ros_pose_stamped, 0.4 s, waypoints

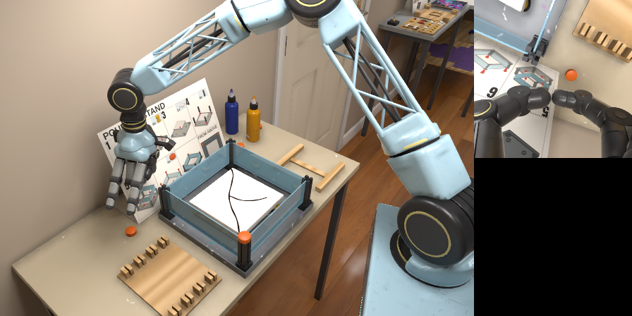R 776 -55 170, 0 2 -100, -5 100 2, 1, tips 0 -15 158, 30 124 157, 0 9 160, -30 123 159. Base. Camera 251 622 897, 27 -73 -62, -94 -35 0
pose: {position: {x: 0.7763, y: -0.0550, z: 0.1697}, orientation: {x: -0.026, y: 1.000, z: 0.008, w: 0.002}}
gripper: {position: 0.0005}
thumb: {thumb_x: 0.0000, thumb_y: -0.0151, thumb_z: 0.1582}
index: {index_x: 0.0303, index_y: 0.1242, index_z: 0.1574}
middle: {middle_x: 0.0000, middle_y: 0.0087, middle_z: 0.1598}
ring: {ring_x: -0.0303, ring_y: 0.1227, ring_z: 0.1588}
base: {forward: 0.0000, left: 0.0000, turn_left: 0.000}

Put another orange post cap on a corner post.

pose: {position: {x: 0.7930, y: -0.0311, z: 0.1637}, orientation: {x: 0.161, y: 0.987, z: 0.008, w: 0.003}}
gripper: {position: 0.0304}
thumb: {thumb_x: 0.0000, thumb_y: -0.0293, thumb_z: 0.1585}
index: {index_x: 0.0303, index_y: 0.1245, index_z: 0.1571}
middle: {middle_x: 0.0000, middle_y: 0.0270, middle_z: 0.1601}
ring: {ring_x: -0.0303, ring_y: 0.1257, ring_z: 0.1558}
base: {forward: 0.0002, left: 0.0000, turn_left: 0.000}
